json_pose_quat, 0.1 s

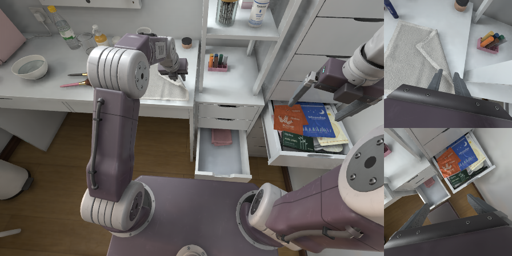R 324 -311 1004, 17 -6 -98, -34 -94 0, 110. L 617 108 819, 47 -9 -88, 0 -100 10, 33. Camera 10 4 1375, 52 4 -85, 7 -100 0
{"right": {"position": [0.324, -0.311, 1.004], "rotation": [0.013, 0.981, -0.173, 0.087], "gripper": 0.110}, "left": {"position": [0.617, 0.108, 0.819], "rotation": [0.047, 0.970, 0.011, 0.239], "gripper": 0.033}}

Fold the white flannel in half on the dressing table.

{"right": {"position": [0.323, -0.311, 1.004]}, "left": {"position": [0.632, 0.144, 0.834], "rotation": [0.028, 0.975, 0.005, 0.222], "gripper": 0.014}}
